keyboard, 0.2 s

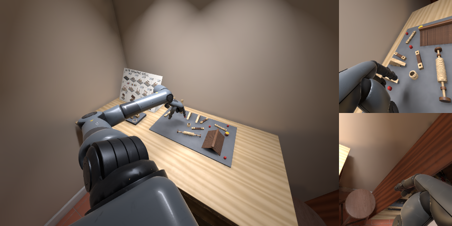R 562 259 -78, 0 100 0, 87 0 50, 96, tips 17 -13 122, 29 106 123, 6 107 125, -18 107 121. L 52 506 595, -1 100 0, -93 -1 -37, 64, tips 17 8 123, 28 -100 125, 6 -44 75, -13 -40 67. Base. Head 60 39. Camera 1399, 0 63 78, 100 0 0

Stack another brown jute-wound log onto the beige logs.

L> d54 f4 s16 e7 x1
